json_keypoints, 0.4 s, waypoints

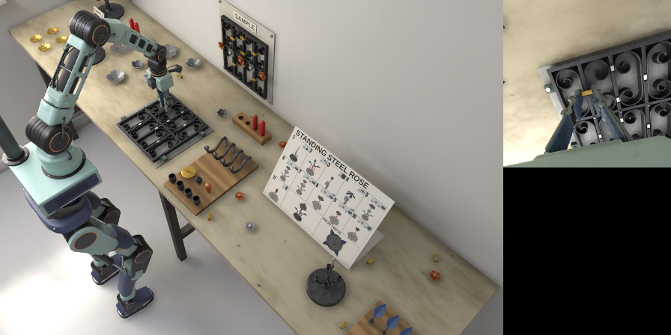R 518 109 42, -1 0 -100, -1 -100 0, 22. Base. Camera -162 -1185 1468, 40 45 -80, 74 -67 0
{"arm": {"points": [519.2, 109.0, 161.7, 518.4, 129.6, 41.6, 518.1, 87.5, 41.8]}, "base": [0.0, 0.0, 0.000]}

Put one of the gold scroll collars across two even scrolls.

{"arm": {"points": [519.1, 108.9, 161.7, 518.4, 137.1, 41.6, 518.1, 80.0, 41.8]}, "base": [0.0, -0.2, 0.000]}
